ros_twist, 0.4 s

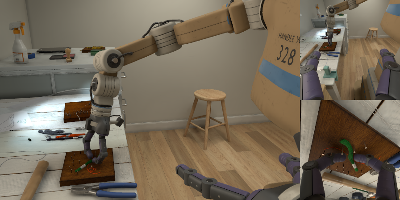R 504 -329 771, 23 13 -97, -48 88 0, 15, tips 0 -16 130, 0 15 131. L 285 119 1011, 0 -98 -18, -100 0 1, 126, tips 0 75 146, 0 -74 147. Camera 454 402 1210, -16 -93 -32, -98 17 0

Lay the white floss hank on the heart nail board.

right_twist: {linear: {x: 0.002, y: -0.001, z: 0.036}, angular: {x: 0.00, y: 0.00, z: 0.00}}
right_gripper: {position: 0.015}
right_thumb: {thumb_x: 0.000, thumb_y: 0.000, thumb_z: 0.000}
right_index: {index_x: 0.000, index_y: 0.000, index_z: 0.000}
left_twist: {linear: {x: 0.000, y: 0.000, z: 0.000}, angular: {x: 0.00, y: 0.00, z: 0.00}}
left_gripper: {position: 0.126}
left_thumb: {thumb_x: 0.000, thumb_y: 0.000, thumb_z: 0.000}
left_index: {index_x: 0.000, index_y: 0.000, index_z: 0.000}
